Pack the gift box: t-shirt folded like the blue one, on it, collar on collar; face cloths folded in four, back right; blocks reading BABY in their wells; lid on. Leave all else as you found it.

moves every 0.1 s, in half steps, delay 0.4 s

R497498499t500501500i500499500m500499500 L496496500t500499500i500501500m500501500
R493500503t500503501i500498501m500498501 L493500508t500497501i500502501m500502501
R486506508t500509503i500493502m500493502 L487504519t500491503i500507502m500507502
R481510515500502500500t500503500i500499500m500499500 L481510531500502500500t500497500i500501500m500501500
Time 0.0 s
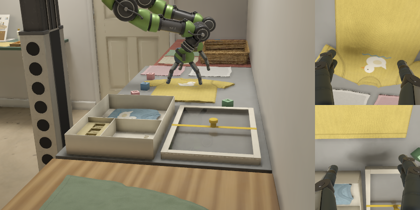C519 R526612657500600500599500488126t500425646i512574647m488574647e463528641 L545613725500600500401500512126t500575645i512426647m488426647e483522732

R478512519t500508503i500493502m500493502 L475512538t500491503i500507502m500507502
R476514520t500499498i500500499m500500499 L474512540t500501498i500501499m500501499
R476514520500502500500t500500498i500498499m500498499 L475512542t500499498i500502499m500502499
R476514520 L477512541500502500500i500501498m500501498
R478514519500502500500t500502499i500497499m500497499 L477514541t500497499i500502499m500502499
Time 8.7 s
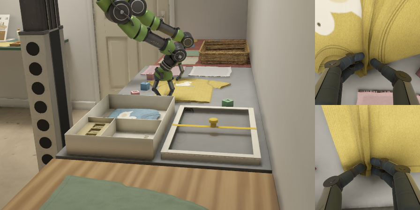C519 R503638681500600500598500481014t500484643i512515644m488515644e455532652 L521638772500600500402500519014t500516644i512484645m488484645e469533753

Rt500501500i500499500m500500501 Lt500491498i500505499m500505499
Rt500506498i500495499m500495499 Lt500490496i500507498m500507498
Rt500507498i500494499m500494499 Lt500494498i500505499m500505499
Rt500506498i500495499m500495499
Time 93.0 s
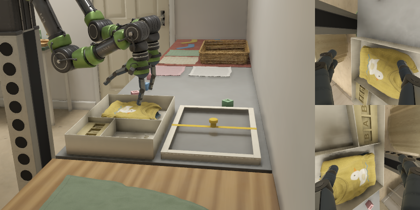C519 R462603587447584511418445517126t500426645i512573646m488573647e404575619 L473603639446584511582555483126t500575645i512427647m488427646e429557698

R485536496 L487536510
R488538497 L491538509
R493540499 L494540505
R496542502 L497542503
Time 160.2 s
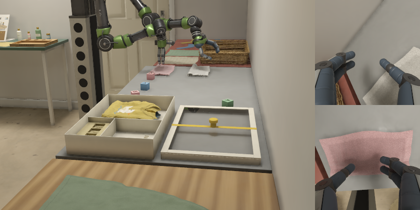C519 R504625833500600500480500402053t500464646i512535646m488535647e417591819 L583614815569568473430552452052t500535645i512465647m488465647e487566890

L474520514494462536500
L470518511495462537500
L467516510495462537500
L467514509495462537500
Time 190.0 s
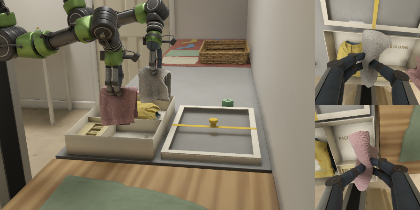C519 R462587536501600500479500402005t500489642i512511644m488511644e377546545 L493584591500600501479501402004t500510642i512488645m488489645e418539643

R509506456
R509508456
R503512459
R497516460
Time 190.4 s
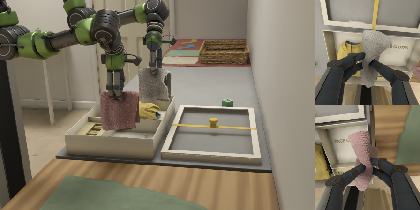C519 R464588529500600500480500402005t500489642i512511644m488511644e380545543 L493584591500600501479501402004t500510642i512488645m488489645e418539643

R493520461
R491522465
R493528475
R495534489
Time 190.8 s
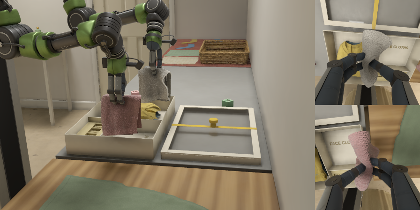C519 R465590522500600500480500402005t500489642i512511644m488511644e383544540 L493584591500600501479501402004t500510642i512488645m488489645e418539643

R497538499
R498540505
R500532515
R503524525
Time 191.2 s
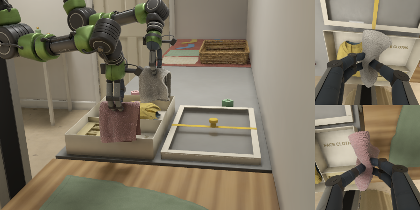C519 R465593516500600500480500402005t500489642i512511644m488511644e384544538 L493584591500600501479501402004t500510642i512488645m488489645e418539643

R504516533
R504512538
R505510540
R505510540
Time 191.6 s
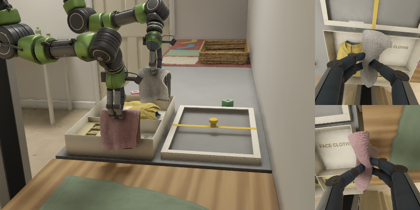C519 R465599516500600500480500402005t500489642i512511644m488511644e383544538 L493584591500600501479501402004t500510642i512488645m488489645e418539643

R507510539
R507512539
R506516537
R506520537
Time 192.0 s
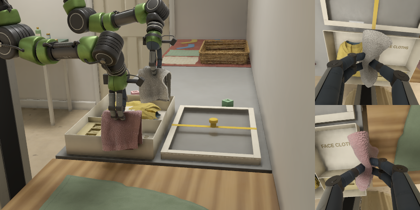C519 R466602521500600500480500402005t500489642i512511644m488511644e383544540 L493584591500600501479501402004t500510642i512488645m488489645e418539643

R505522535
R505524535
R503524536
R503524536
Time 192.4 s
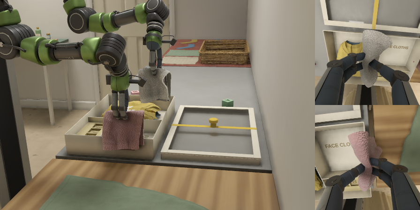C519 R467604527500600500480500402005t500489642i512511644m488511644e382545542 L493584591500600501479501402004t500510642i512488645m488489645e418539643

R503524536
R505524535
R505524535
R504522533
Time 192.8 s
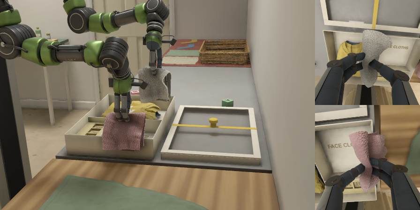C519 R468608532500600500480500402005t500489642i512511644m488511644e382545543 L493584591500600501479501402004t500510642i512488645m488489645e418539643

R502516523
hold
R499502507
hold
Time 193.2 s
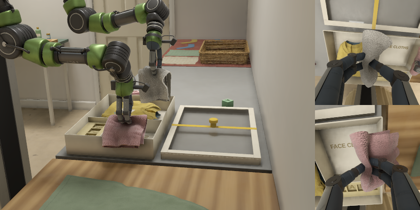C519 R469612538500600500480500402005t500489642i512511644m488511644e383545545 L493584591500600501479501402004t500510642i512488645m488489645e418539643

hold
hold
hold
hold
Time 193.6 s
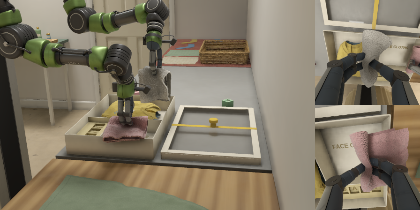C519 R469614541500600500480500402005t500489642i512511644m488511644e383545545 L493584591500600501479501402004t500510642i512488645m488489645e418539643

hold
R499506507
R500514515
R504522523
R503524525
R503524525
R503526525
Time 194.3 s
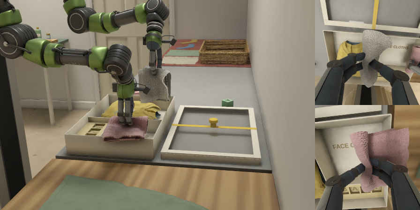C519 R470615541500600500480500402005t500489642i512511644m488511644e383545546 L493584591500600501479501402004t500510642i512488645m488489645e418539643

R503524525
R503526525
R503524527
R503526527
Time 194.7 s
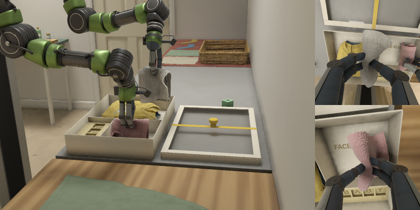C519 R470618545500600500480500402005t500489642i512511644m488511644e384545546 L493584591500600501479501402004t500510642i512488645m488489645e418539643

R505524526
R503524525
R503524525
R501524526
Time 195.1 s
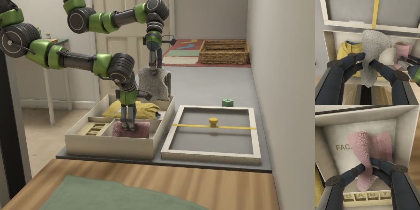C519 R471623549500600500480500402005t500489642i512511644m488511644e385544547 L493584591500600501479501402004t500510642i512488645m488489645e418539643

R503522527
R503522527
R503522527
R503522527
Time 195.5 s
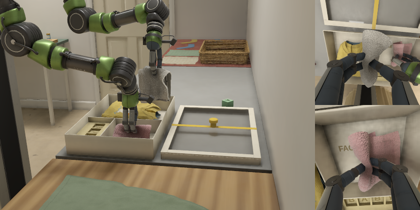C519 R472627553500600500480500402005t500489642i512511644m488511644e386544548 L493584591500600501479501402004t500510642i512488645m488489645e418539643

R503520525
R502518523
R501518522
R502516519
